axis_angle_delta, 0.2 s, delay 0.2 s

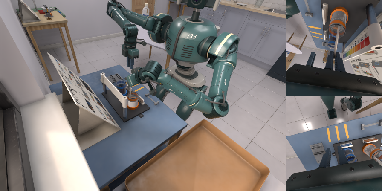R 336 -174 145, 0 0 -100, 9 100 0, 22. L 460 -17 170, -7 -70 -71, 100 -10 0, 7. Base. Camera 818 429 599, -53 -52 -67, -74 67 7

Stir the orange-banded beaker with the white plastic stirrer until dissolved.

right position: 0.0 0.1 0.0
left position: -0.5 3.1 0.1; rotation: -0.90 -0.20 0.38 0.2; gripper: 0.0
base: 0.0 0.0 0.0
